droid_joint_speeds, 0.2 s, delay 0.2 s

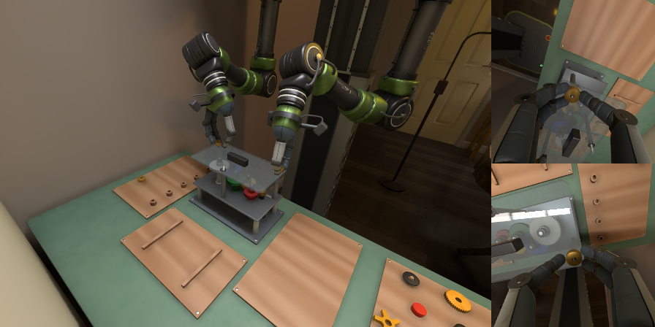R joints -4 -4 122 41 -104 116, 421 -131 168, 0 0 -100, -13 -99 0, 23, tips 0 -20 146, 12 19 147, -12 20 147. L joints -32 -5 123 -28 -88 -138, 424 70 167, 0 -1 -100, 96 29 -1, 12, tips 0 16 143, 12 -14 146, -12 -12 145. Torso joints 728. Base. Camera 853 271 459, -69 -49 -53, -61 79 6

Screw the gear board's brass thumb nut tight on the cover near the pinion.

[0.00, 0.00, 0.00, 0.00, 0.00, 0.00, 0.83, 0.000, 0.000, 0.000, 0.000, 0.000, 0.000, 0.000, 0.000, 0.000, 0.17, -0.07, 0.06, 0.52, 0.24, -0.70, 1.00, 0.000, 0.000, 0.000, 0.000, 0.000, 0.000, 0.000, 0.000, 0.000, 0.000, 0.000, 0.000, 0.00]
